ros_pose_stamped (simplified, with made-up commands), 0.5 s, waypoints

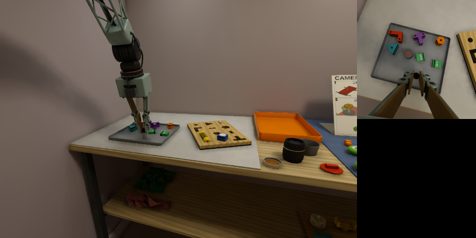R 1011 180 62, 21 2 -98, 9 -100 0, 19. Base. Camera 323 -232 327, 91 31 -29, 32 -95 -4
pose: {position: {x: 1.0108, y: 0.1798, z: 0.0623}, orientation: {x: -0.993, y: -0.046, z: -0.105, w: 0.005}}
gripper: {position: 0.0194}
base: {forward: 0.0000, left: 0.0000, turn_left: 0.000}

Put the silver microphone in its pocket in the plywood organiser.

pose: {position: {x: 1.0265, y: 0.1639, z: 0.0861}, orientation: {x: -0.993, y: -0.046, z: -0.105, w: 0.005}}
gripper: {position: 0.0136}
base: {forward: 0.0000, left: -0.0001, turn_left: 0.000}
